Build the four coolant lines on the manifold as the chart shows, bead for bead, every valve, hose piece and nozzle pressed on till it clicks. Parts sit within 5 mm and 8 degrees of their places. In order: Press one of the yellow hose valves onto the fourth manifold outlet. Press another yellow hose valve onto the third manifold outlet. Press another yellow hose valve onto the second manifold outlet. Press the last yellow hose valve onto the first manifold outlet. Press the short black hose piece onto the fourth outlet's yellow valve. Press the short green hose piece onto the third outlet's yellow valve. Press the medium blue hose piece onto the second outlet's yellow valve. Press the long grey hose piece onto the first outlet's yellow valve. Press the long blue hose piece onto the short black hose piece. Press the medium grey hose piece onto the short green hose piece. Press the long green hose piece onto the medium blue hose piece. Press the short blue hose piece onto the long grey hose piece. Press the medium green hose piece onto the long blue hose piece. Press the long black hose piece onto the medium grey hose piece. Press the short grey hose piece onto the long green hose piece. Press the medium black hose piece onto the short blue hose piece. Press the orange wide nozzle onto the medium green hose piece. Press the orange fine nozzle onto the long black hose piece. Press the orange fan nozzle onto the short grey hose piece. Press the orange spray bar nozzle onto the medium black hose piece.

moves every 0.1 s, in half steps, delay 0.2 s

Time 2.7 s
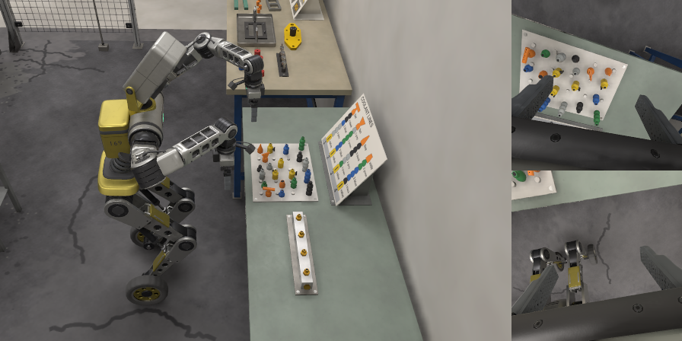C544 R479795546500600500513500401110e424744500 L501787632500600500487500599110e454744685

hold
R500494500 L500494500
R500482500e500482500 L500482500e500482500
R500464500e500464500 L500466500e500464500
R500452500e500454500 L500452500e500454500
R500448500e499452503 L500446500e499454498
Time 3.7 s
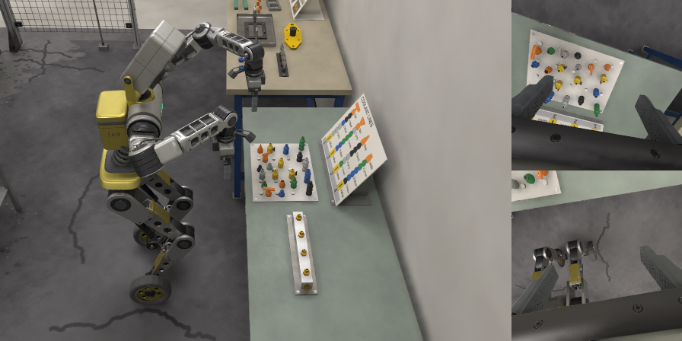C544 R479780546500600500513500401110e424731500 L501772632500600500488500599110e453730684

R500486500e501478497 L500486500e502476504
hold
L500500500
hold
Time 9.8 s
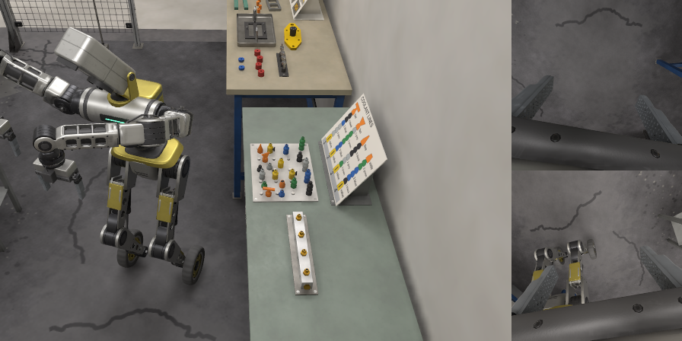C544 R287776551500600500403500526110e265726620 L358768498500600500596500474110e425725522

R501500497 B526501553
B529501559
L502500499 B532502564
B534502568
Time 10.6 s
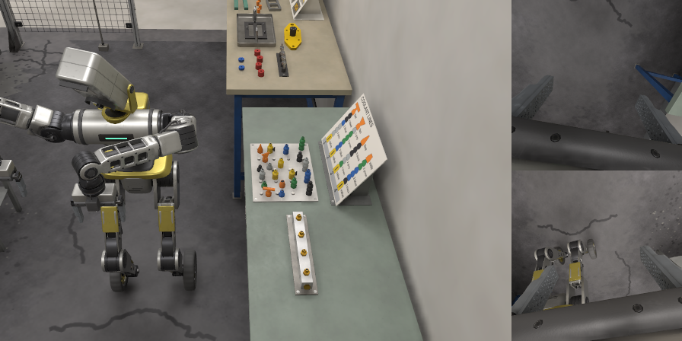C544 R313776494500600500401500489110e270725544 L399768470500600500599500510110e455725516

B541503583
B542503584
B542503584
B541503583
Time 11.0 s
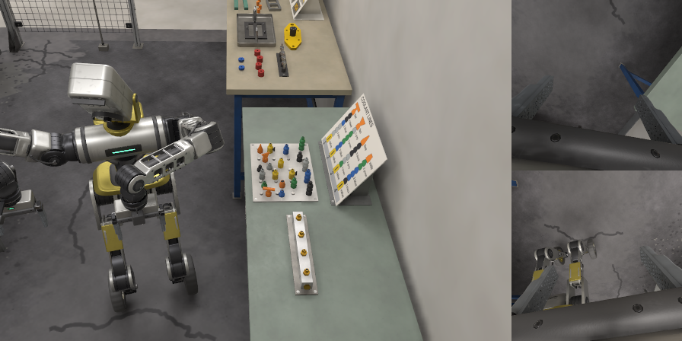C544 R338776466500600500405500468110e282725511 L427768460500600500595500531110e469725518

B540503582
B540503580
B539503577
B536503573
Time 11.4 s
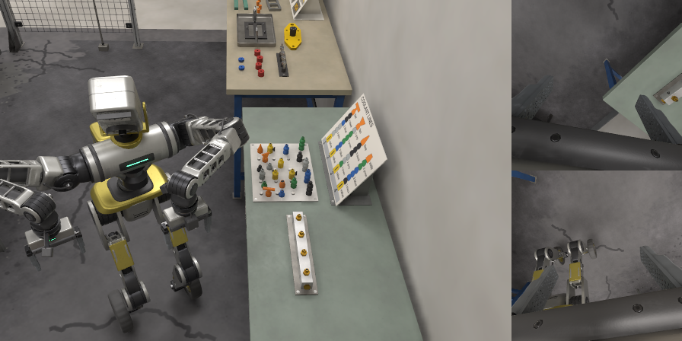C544 R378776438500600500418500443110e315725461 L464768458500600500582500557110e491725526

L500500500 B534502569
B532502564
B529501558
B526501552
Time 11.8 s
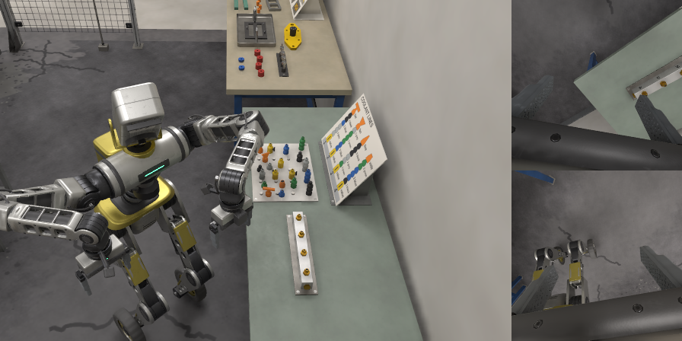C544 R413776425500600500432500427110e345725435 L493768463500600500568500573110e504725535

B523501547
R497500499 B520501540
B516501532
L497500499 B512500525
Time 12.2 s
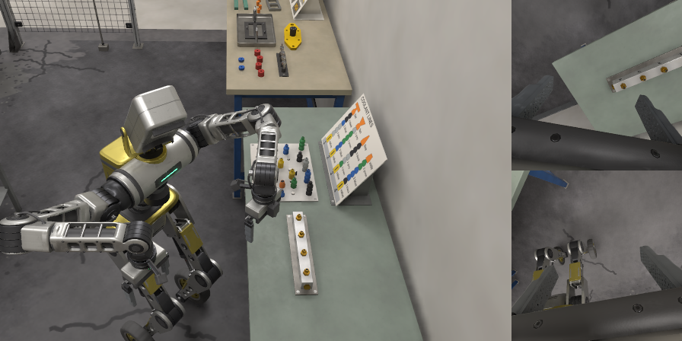C544 R439776421500600500444500417110e369725421 L512768471500600500556500583110e512725543

B509500518
R496498500 L496500497 B505500510
R498500501 L499500498
R498500501
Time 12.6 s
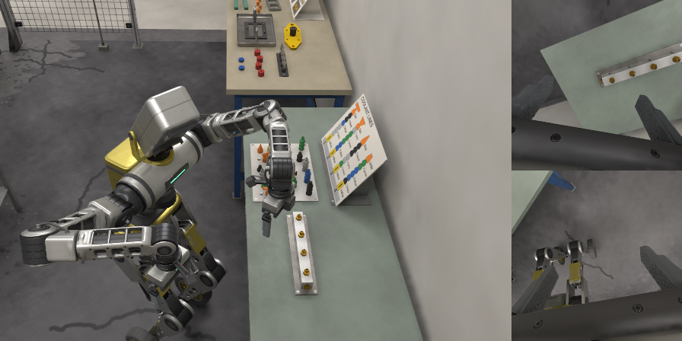C544 R450776420500600500449500414110e378725417 L520768474500600500551500586110e514725545

hold
hold
hold
hold
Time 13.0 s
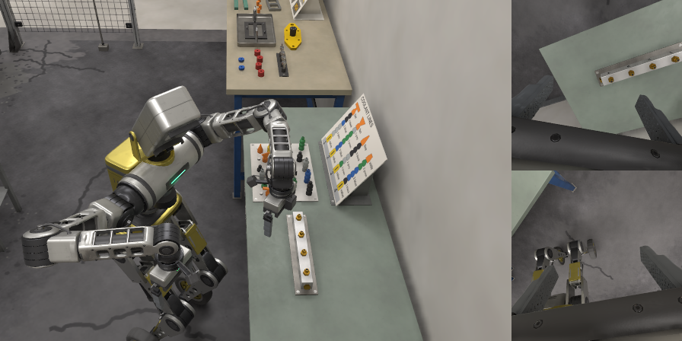C544 R450776420500600500450500413110e378726417 L520768475500600500551500586110e515725546

L500506513500498500460
L501514530500496500460
L503526554500490500460
L505538575500486500466
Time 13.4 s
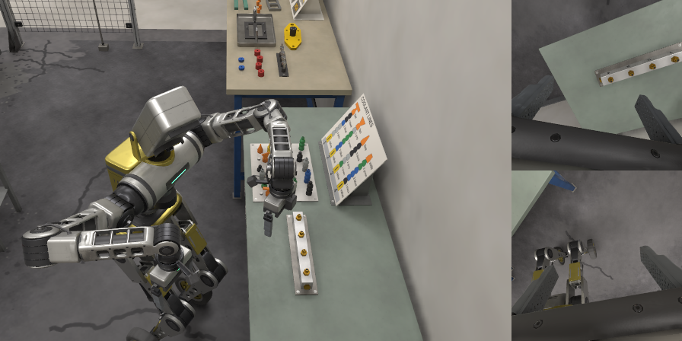C544 R450776420500600500450500413110e378726417 L520769476500600500550500587095e515725547

L504544591500484500500
L504546598500484500500e519512600
L504548598500484500500e511514599
L504548598501484502500e506520597
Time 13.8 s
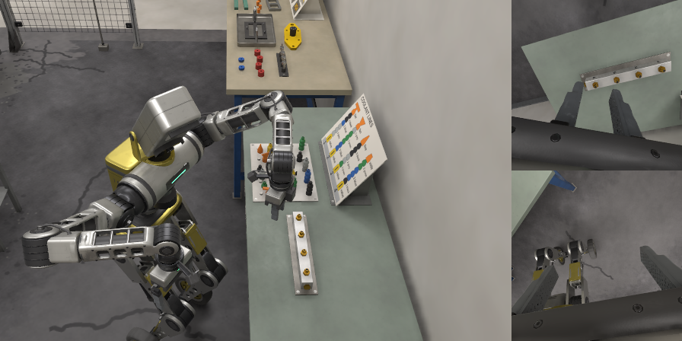C544 R450776420500600500450500413110e378726416 L521778493500600500540500591035e521727568

L504548598501484502500
L504548598500484500490
L503546598500484500500
L504546598503484501500
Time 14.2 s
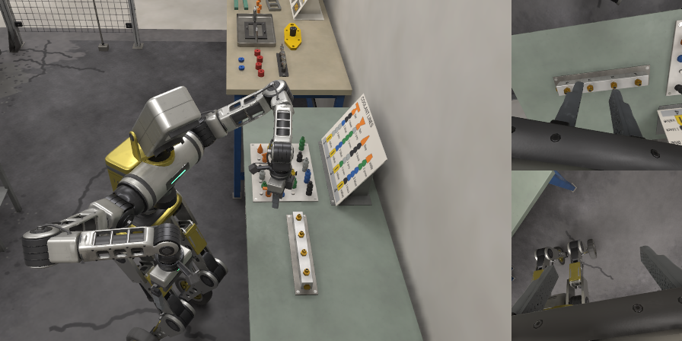C544 R450776420500600500450500413110e378726416 L523787512500600499531501595035e523731584

L504548598503482501500e475542592
L504548598500482500500e466548591
L504548598500484500500e459556590
L504548598503484501500
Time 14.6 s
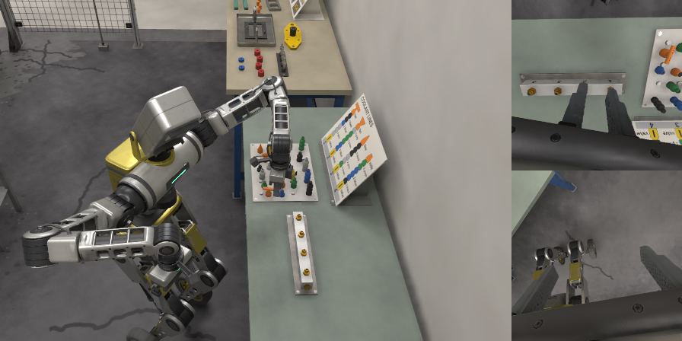C544 R450776420500600500450500413110e378726416 L524798536500600499516501599025e517743610

L504548598503484501500
L504548598500484500500
L503548598500484500500
L504548598502484499500
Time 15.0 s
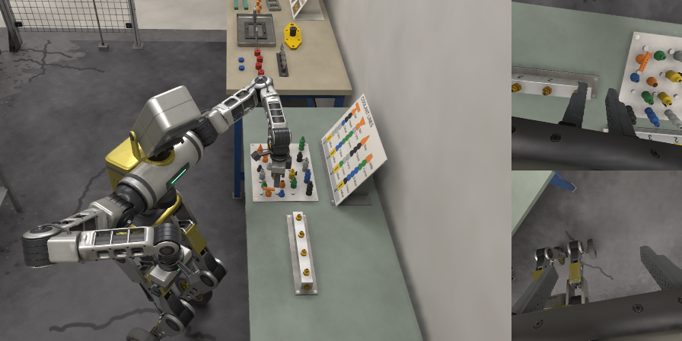C544 R450776420500600500450500413110e378726416 L525808554500600500506500600025e509754624

L504548598502484499500
L504548598502482499500
L504548598502482499500
L505548595503484501500
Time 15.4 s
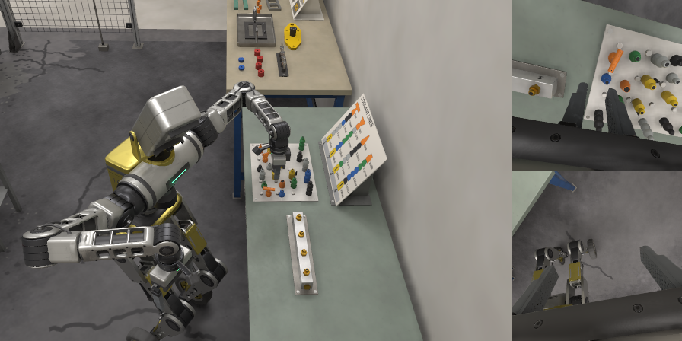C544 R450776420500600500450500413110e378726416 L526818575500600499494501600025e491770638

L505548589501486502500e431530513
L505548580500486500500e440524509
L504544560502488499500e458518505
L503536543502490499500
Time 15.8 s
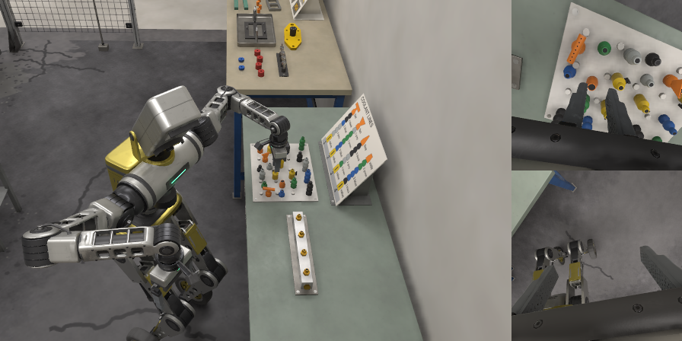C544 R450776420500600500450500413110e378726416 L527830597499600499481501598025e470780643

L503528525
L502520513502496499500
L499510503
L500502500500500500500
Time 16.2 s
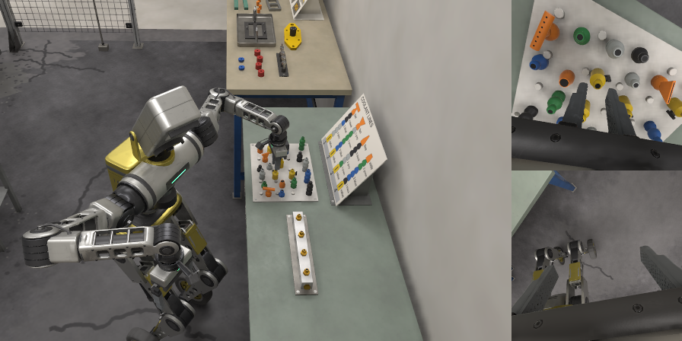C544 R450776420500600500450500413110e378726416 L528837605500600499475500597025e467782644

hold
hold
L502510499
L501522497
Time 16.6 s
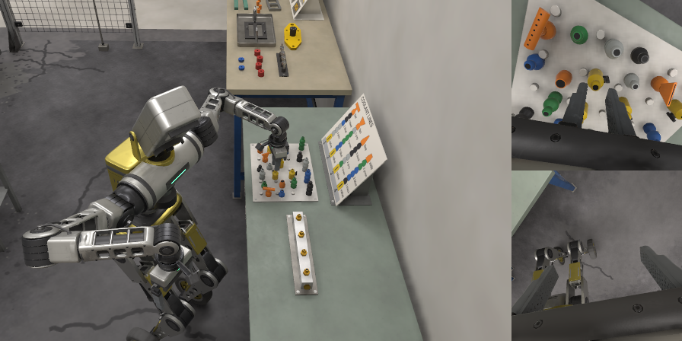C544 R450776420500600500450500413110e378726416 L528838606500600500474500597025e467782644

L499528498
L500528500
L500522500e500504500
L500512500e499508498
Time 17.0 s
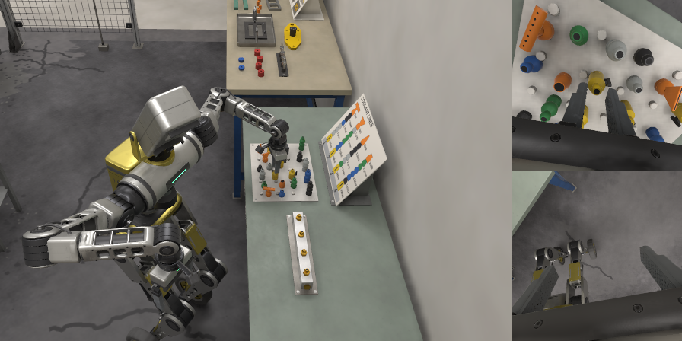C544 R450776420500600500450500413110e378726416 L528842605500600500474500597025e467781644

L500506500
hold
L500500500
L500498500500500500474
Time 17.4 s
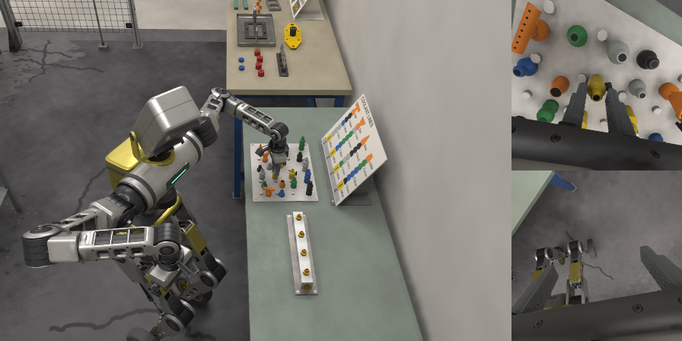C544 R450776420500600500450500413110e378726417 L528845606500600500474500597025e467782644

hold
hold
hold
hold
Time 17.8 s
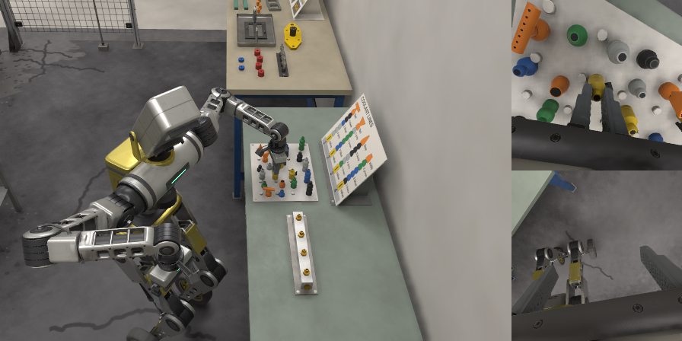C544 R450776420500600500450500413110e378726417 L528845606500600500474500597014e467782644

hold
L500486500
L499468498
L500452491500496500500
L505444478500490500500e515498499
L510452447500484500500e544492495
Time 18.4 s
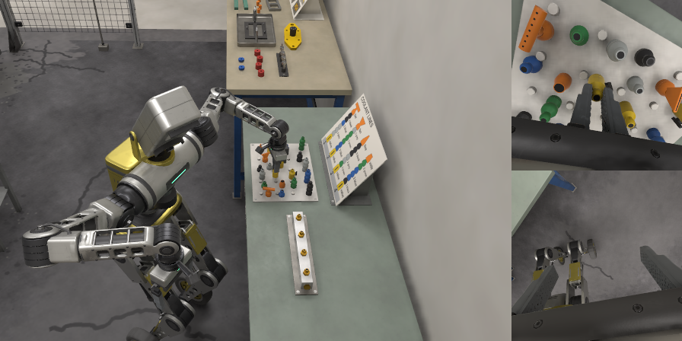C544 R450776420500600500450500413110e378726416 L528841605500600500474500597014e467781644

L516464417500478500500
L521476399500474500500
L522484392498474501500
L521488390498474501500
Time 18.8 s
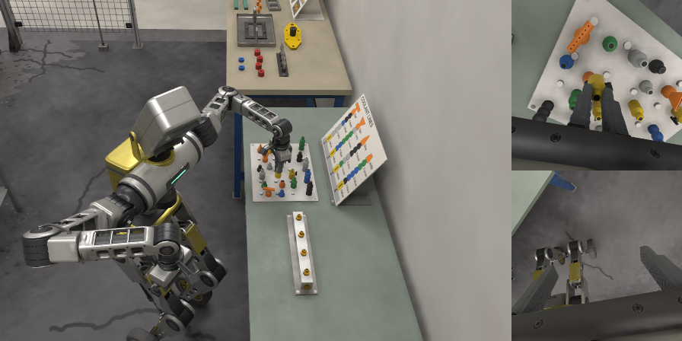C544 R450776420500600500450500413110e378726417 L531831589500600500459500591014e482776641

L520490389497472499500
L522492388497472499500
L522492388498472501500e595450421
L522492388498472501500
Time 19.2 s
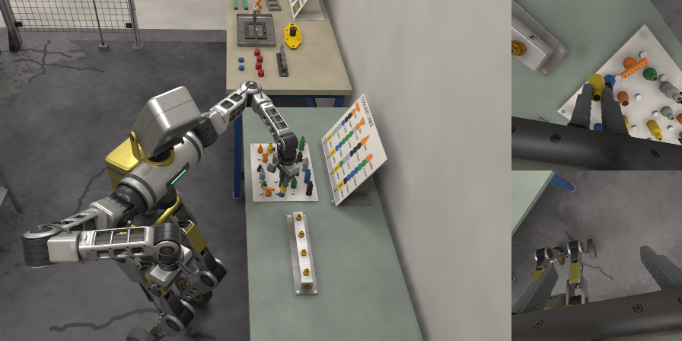C544 R450776420500600500450500413110e378726417 L535828565500600500442500581014e504762629

L522492388497474499500
L522492388499474498500
L522492388499472498500
L523492390497472499500e545476394
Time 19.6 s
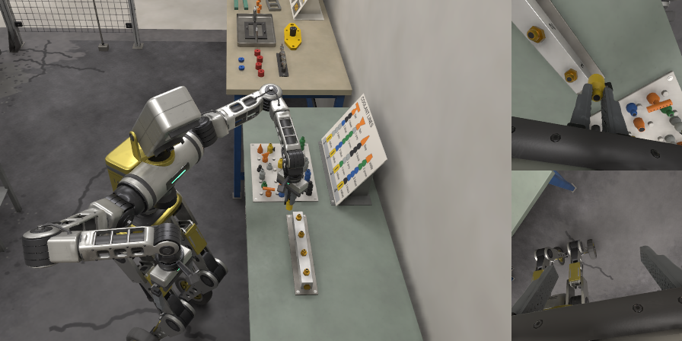C544 R450776420500600500450500413110e378726417 L539827541500600501427500568014e521755609

L521490390498474501500e536484394
L523490390498474501500e527488394
L521492390499472498500e520498393
L521492390499472498500e511500393
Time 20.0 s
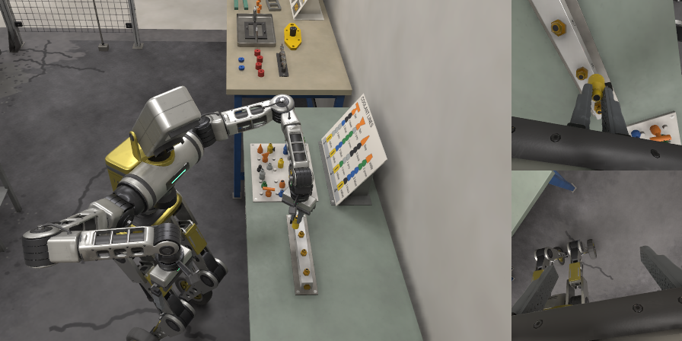C544 R450776420500600500450500413110e378726417 L544825517499600500414499552014e529751585

L521494390499474498500
L522496397499476498500
L520500406499478498500
L518508425497482499500
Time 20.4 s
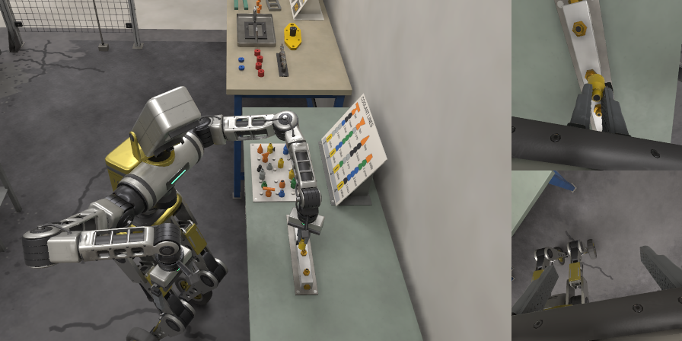C544 R450776420500600500450500413110e378726417 L547823496500600500407500536014e530751567

L513514443497486499500
L509514467499490498500
L506514484500494500500
L505508496500496500500
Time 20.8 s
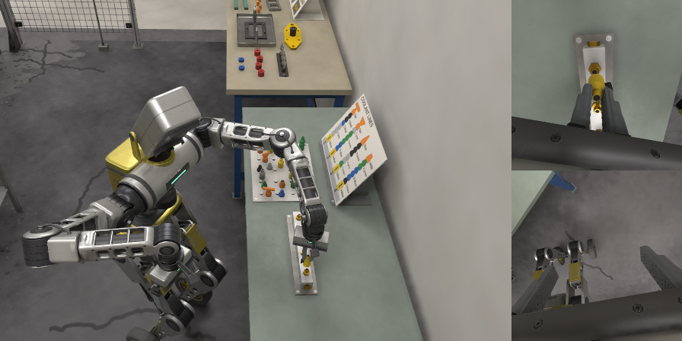C544 R450776420500600500450500413110e378726417 L550825481500600500403500523014e528755549

L502504499
hold
hold
L500512500
L500522500
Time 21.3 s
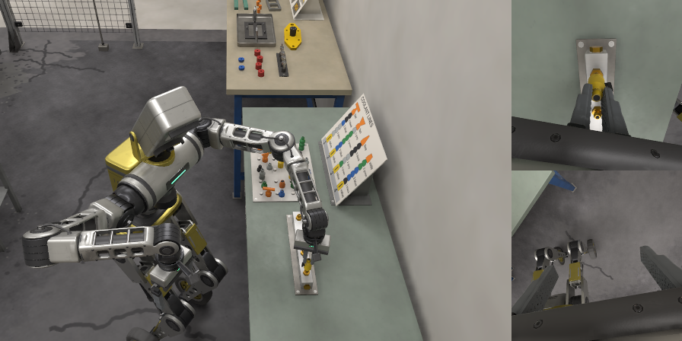C544 R450776420500600500450500413110e378726417 L550827480500600500402500521014e527757547

L500526500
L501522502
L499522503
L499522503501500502500
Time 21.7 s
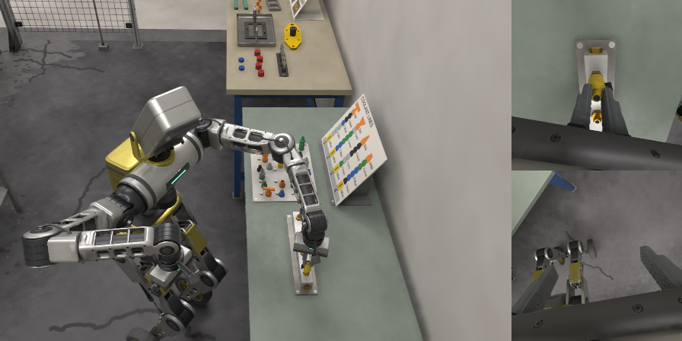C544 R450776420500600500450500413110e378726417 L550830480500600500402500521014e527759546

L500530504
L498534505504500503500
L498534505
hold
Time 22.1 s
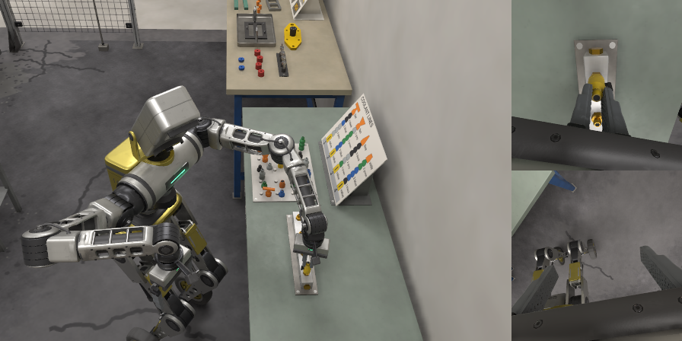C544 R450776420500600500450500413110e378726417 L551832480500600499402500521014e527760546

hold
L497518504503502501500
L499504503500502500500
L498498501
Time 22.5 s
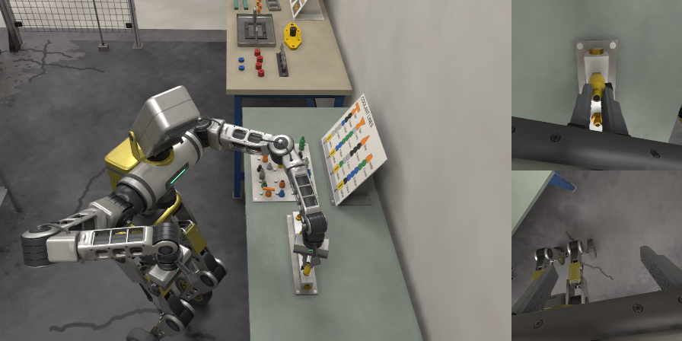C544 R450776420500600500450500413110e378726416 L551832480500600500402500521014e527760546

L500496500
L500494500
hold
hold
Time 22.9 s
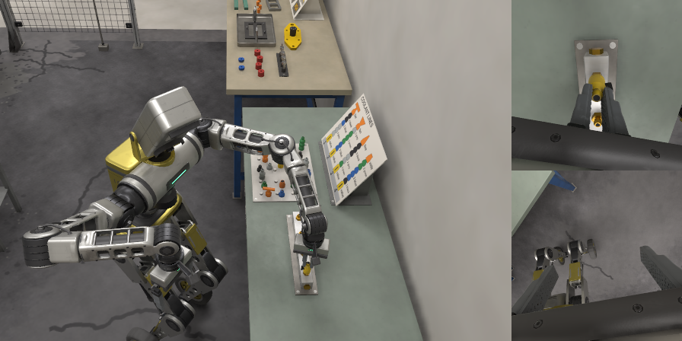C544 R450776420500600500450500413110e378726417 L551832480500600500402500521014e527760546

L498498501500500500512
L498500501
hold
hold
hold
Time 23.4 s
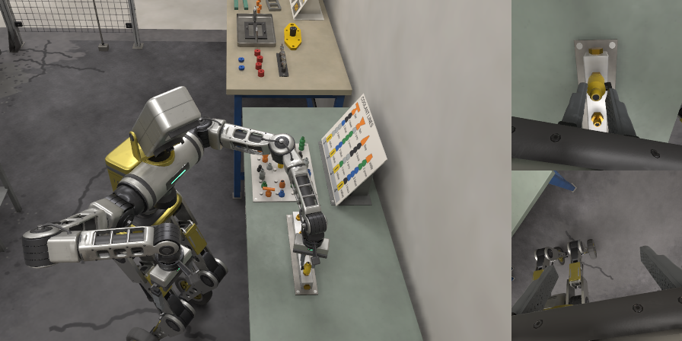C544 R450776420500600500450500413110e378726417 L550832480500600500402500521026e527760546

hold
L501486502
L501470506
L496460529
L492462553
L490472582500498500500e514466586
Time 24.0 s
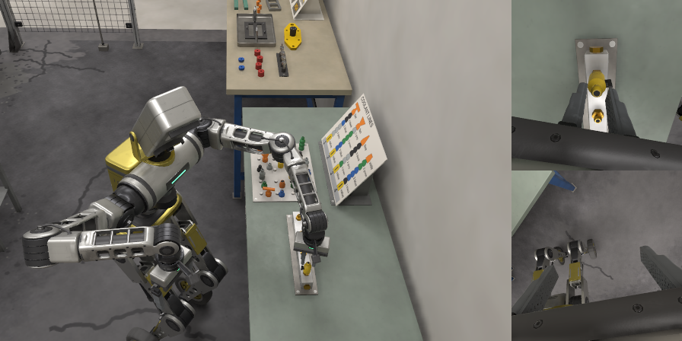C544 R450776420500600500450500413110e378726417 L551829481500600500402500521026e527758547

L489486603e510470606
L486498611500498500500e504480611
L485506613
L487510612501498502500
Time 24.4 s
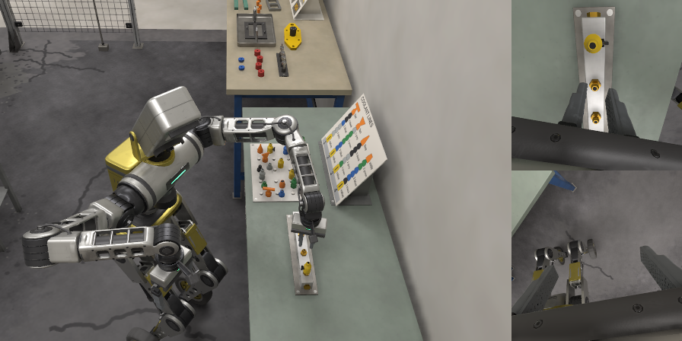C544 R450776420500600500450500413110e378726417 L549822497501600499402501520026e530751565

L487512612501498502510
L487512612503498501500
L487510612503498501500
L486510611
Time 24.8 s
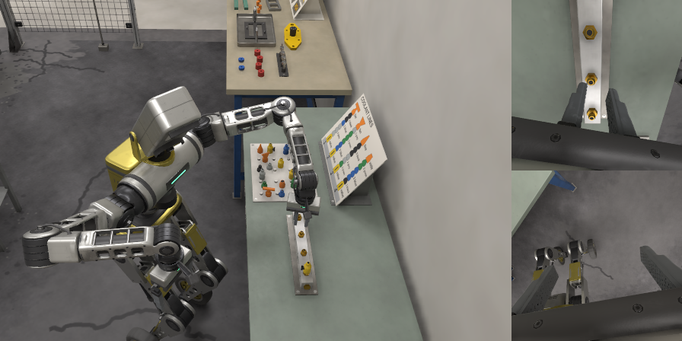C544 R450776420500600500450500413110e378726417 L546824521500600499402501519036e528751589

L486512611500498500500e448516600
L486512611500496500500
L486510611
L487510612503498501500
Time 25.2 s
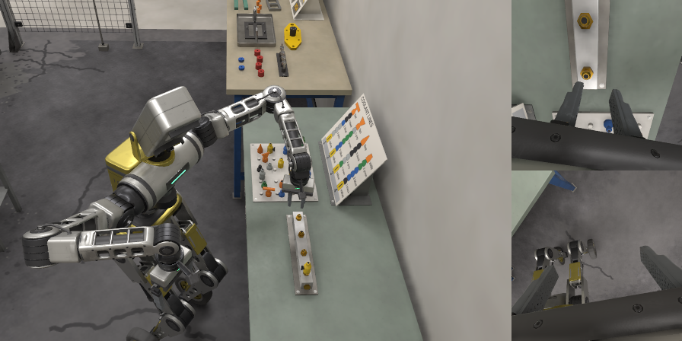C544 R450776420500600500450500413110e378726417 L543827548501600499401501517036e516756617

L487510612503498501500
L486510611
L486510611500498500500
L486512611
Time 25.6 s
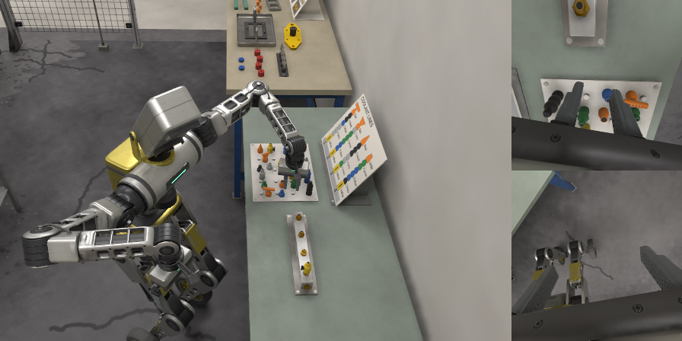C544 R450776420500600500450500413110e378726416 L540829572500600499401500516036e499766634

L487512612503498501500e411544536
L487512612503498501500e420544523
L488512610
L487514604502498499500
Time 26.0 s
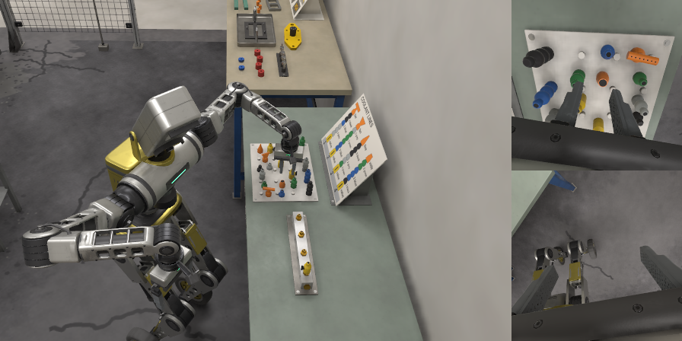C544 R450776420500600500450500413110e378726416 L538831596500600499401500514036e479776642

L488518592502496499500
L491520575e466510503
L494522556e476512500
L496520533
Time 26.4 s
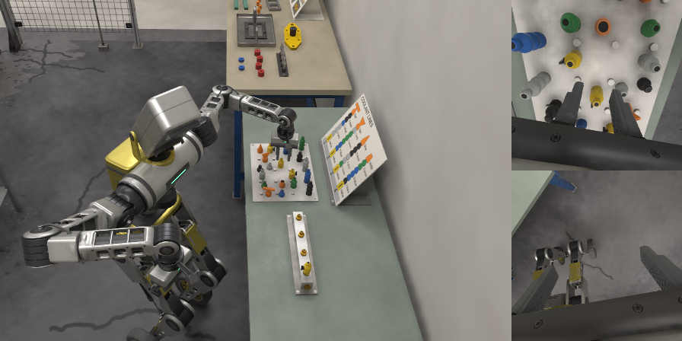C544 R450776420500600500450500413110e378726416 L535834615501600499401501513036e469779644

L499516516
L499510507
hold
hold
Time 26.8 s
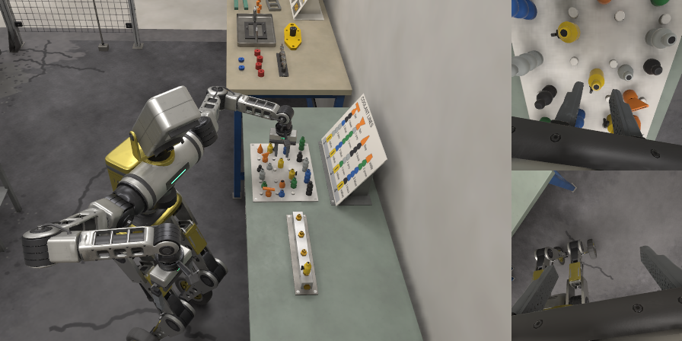C544 R450776420500600500450500413110e378726416 L535838624501600499401501512036e465780644

hold
L501514497
L503528496
L501540497
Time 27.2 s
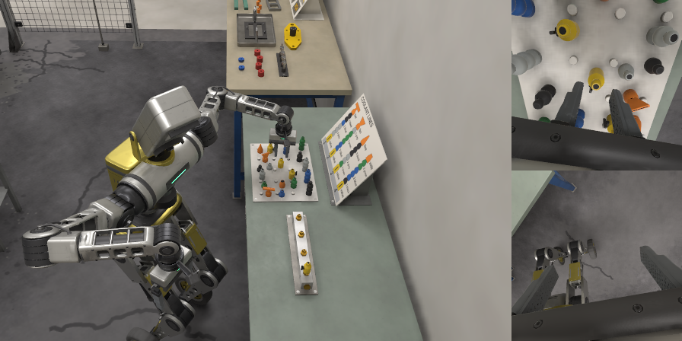C544 R450776420500600500450500413110e378726416 L535839624501600500401501512036e465780644

L500544500e508502498
L500540500e505508497
L502532499500500500500
L500522500
